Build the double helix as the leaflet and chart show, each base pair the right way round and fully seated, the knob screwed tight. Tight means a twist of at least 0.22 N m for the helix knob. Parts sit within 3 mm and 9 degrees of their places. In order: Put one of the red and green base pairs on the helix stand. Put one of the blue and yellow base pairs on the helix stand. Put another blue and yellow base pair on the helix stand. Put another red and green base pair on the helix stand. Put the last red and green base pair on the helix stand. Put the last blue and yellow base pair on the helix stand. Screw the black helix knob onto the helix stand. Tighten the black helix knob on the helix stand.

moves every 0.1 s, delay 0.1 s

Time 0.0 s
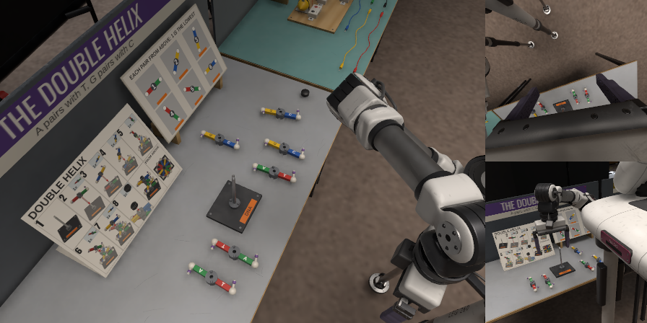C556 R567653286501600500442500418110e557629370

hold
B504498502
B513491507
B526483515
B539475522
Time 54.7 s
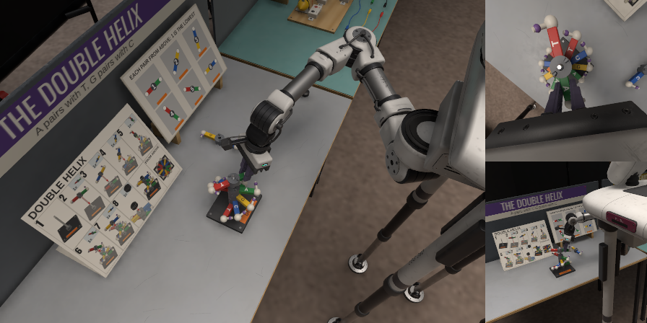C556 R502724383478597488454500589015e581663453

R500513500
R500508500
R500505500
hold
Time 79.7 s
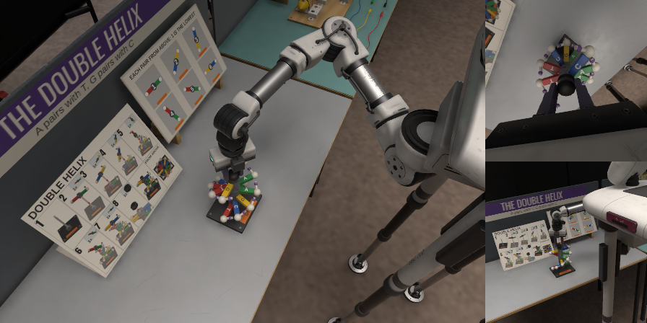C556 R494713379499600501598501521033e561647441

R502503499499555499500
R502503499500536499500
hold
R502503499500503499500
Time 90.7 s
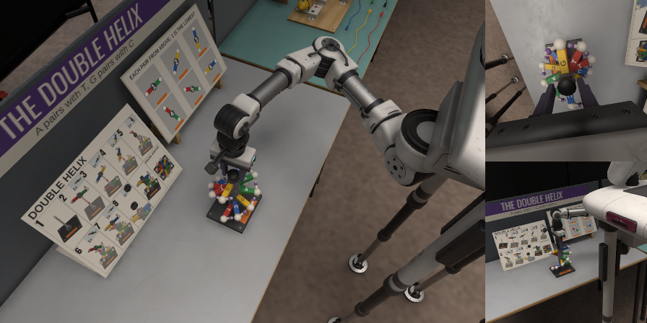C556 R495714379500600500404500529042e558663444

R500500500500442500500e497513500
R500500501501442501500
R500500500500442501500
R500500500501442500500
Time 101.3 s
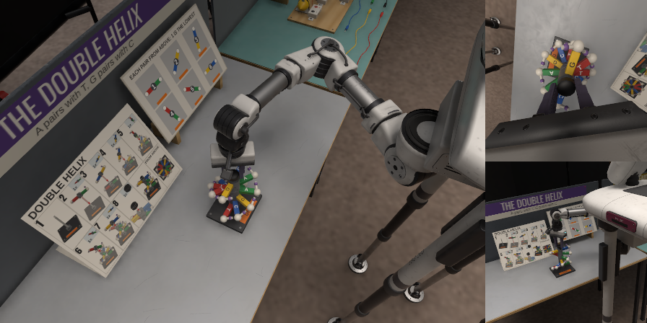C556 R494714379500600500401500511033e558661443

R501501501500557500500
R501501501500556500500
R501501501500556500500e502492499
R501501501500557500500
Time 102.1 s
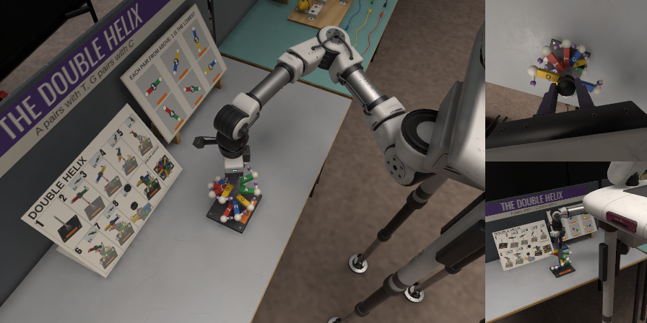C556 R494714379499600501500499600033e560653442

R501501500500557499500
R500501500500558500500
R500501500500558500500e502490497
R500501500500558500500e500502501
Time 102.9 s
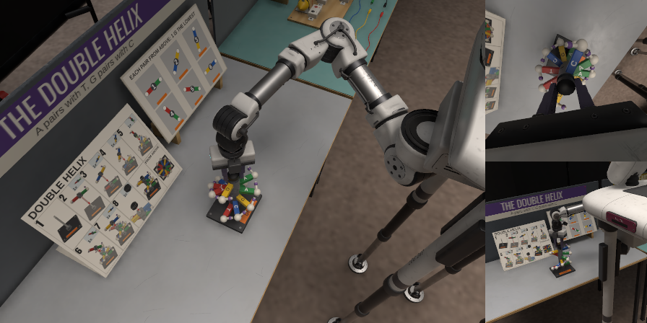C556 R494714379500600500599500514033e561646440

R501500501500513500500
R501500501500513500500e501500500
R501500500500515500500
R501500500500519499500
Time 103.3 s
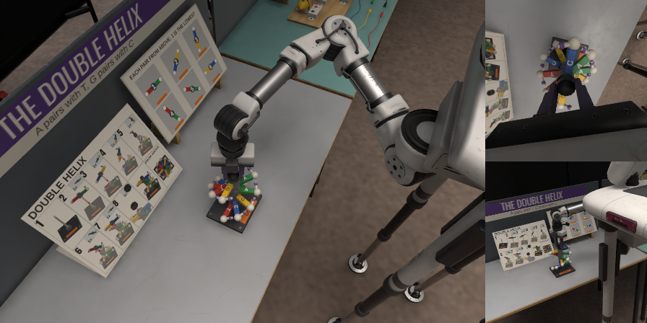C556 R494714379499600500600501495032e561645440

R501500500500518499500
R501500500500512499500
hold
hold
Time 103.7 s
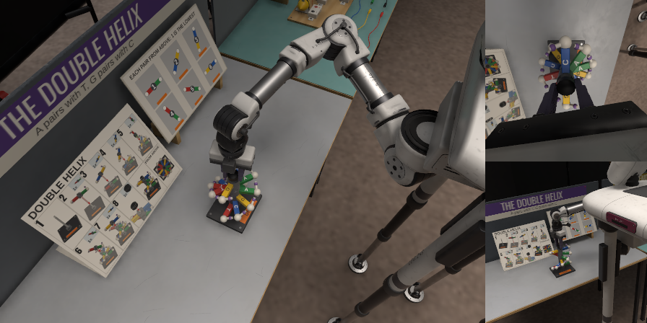C556 R494714379500600500597500476032e561644440

R500500500500500500500
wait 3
R500500500500500500527
hold
hold
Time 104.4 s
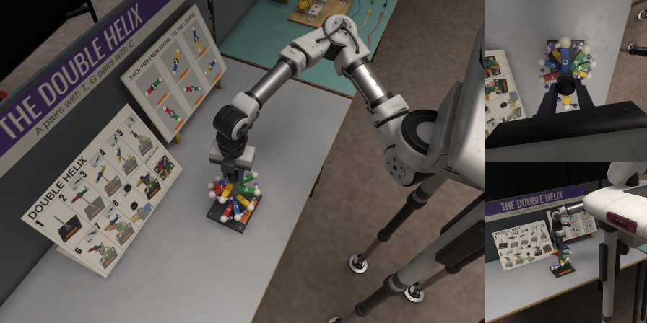C556 R494714379500600500597500475033e561644440

hold
hold
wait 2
R501492501500501500500
R502482501e503498501
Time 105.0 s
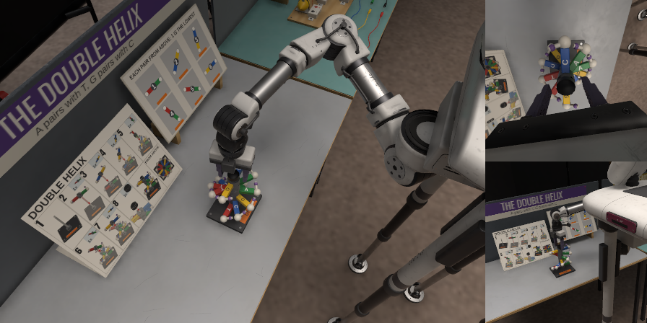C556 R494714379500600500597500475059e561644440

R507468498e505501503
R513459494500501500500e508495502
R525459488e513485500
R536466481e514486501
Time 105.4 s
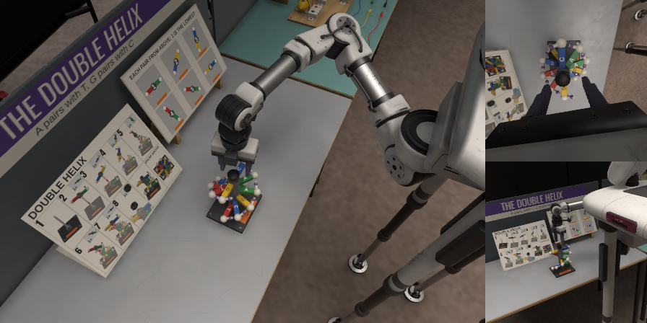C556 R497703378500600500596500474059e563643440

R540476479e509500504
R535482482e506503504
R527488487e505499502
R521491489e505495500
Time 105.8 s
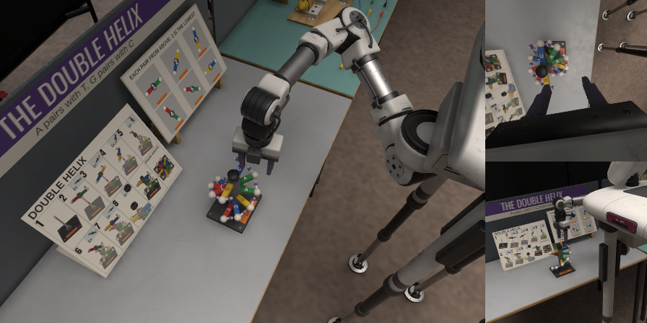C556 R511692370499600500596501473059e568640441

R513495493
hold
hold
R500500500
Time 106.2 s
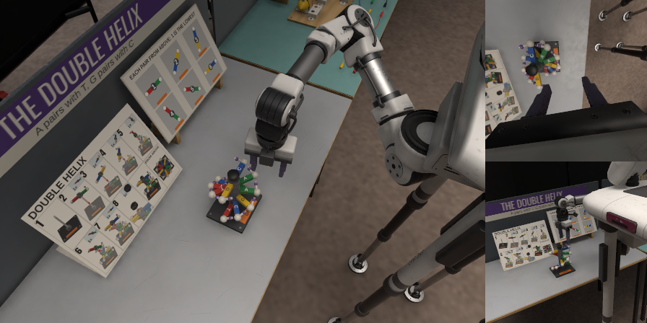C556 R517689367500600500596500473059e570639441

hold
hold
hold
hold
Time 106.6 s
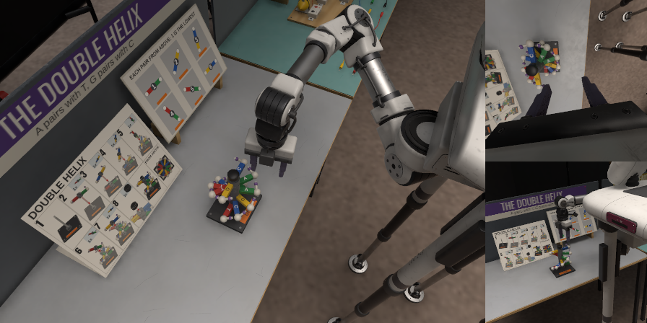C556 R517689368500600500596500474059e570639441

hold
hold
hold
hold
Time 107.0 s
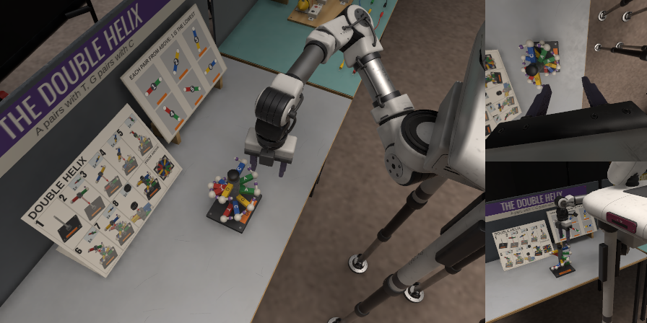C556 R517689368500600500596500474059e569639441

done
